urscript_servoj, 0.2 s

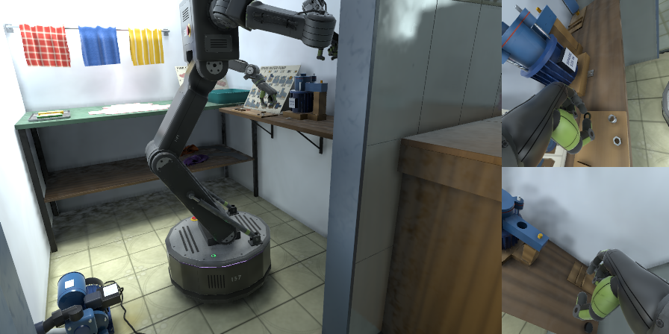R joints 62 50 -53 123 52 -90 51, 473 -184 1036, 0 0 -100, 99 13 0, 23, tips 17 21 106, 17 73 107, 6 44 74, -10 40 66, -21 39 60. L joints 36 66 -68 112 65 -36 -8, 391 227 807, 0 1 -100, -62 78 1, 3, tips 18 -33 107, 18 -58 108, 7 -44 68, -10 -41 61, -22 -40 55. Torso joints 457. Base. Camera -329 -1296 1027, 35 88 -32, 93 -38 -3
servoj([1.0860, 0.8728, -0.9210, 2.1382, 0.9048, -1.5678, 0.8979]) # right
rq_move(194) # right
set_thumb([0.017, 0.021, 0.106]) # right
set_index([0.017, 0.073, 0.107]) # right
set_middle([0.006, 0.044, 0.074]) # right
set_ring([-0.010, 0.040, 0.066]) # right
set_little([-0.021, 0.039, 0.060]) # right
servoj([0.6362, 1.1550, -1.1826, 1.9523, 1.1321, -0.6293, -0.1416]) # left
rq_move(247) # left
set_thumb([0.018, -0.033, 0.107]) # left
set_index([0.018, -0.058, 0.108]) # left
set_middle([0.007, -0.044, 0.068]) # left
set_ring([-0.010, -0.041, 0.061]) # left
set_little([-0.022, -0.040, 0.055]) # left
set_torso([0.457])
set_base([0.000, 0.000, 0.0000])

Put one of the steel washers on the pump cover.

rq_move(192) # right
set_thumb([0.017, 0.020, 0.106]) # right
set_index([0.017, 0.074, 0.108]) # right
servoj([0.6825, 1.1884, -1.1166, 2.0363, 1.0862, -0.7318, 0.0453]) # left
rq_move(255) # left
set_thumb([0.018, -0.035, 0.106]) # left
set_index([0.018, -0.055, 0.107]) # left
set_middle([0.007, -0.044, 0.069]) # left
set_little([-0.021, -0.040, 0.055]) # left
set_base([0.000, 0.000, 0.0005])
